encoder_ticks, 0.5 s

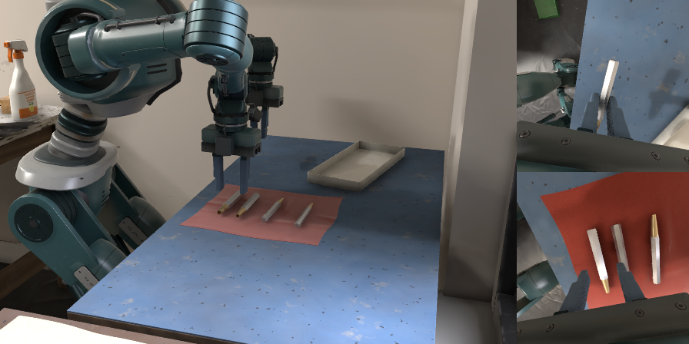R joints 104 33 -121 134 -98 65 22, 292 -113 46, 0 1 -100, 97 -23 0, 42. L joints 62 64 -71 136 77 -93 -30, 311 221 70, 0 -1 -100, 98 -18 0, 13. Torso joints 313. Base. Camera 475 -1287 475, -10 94 -32, 99 11 1
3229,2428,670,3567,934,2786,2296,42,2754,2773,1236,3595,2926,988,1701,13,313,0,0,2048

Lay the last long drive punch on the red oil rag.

3294,2695,662,3455,1075,2772,1838,43,2828,2418,1194,3329,2902,928,1816,0,314,0,0,2048
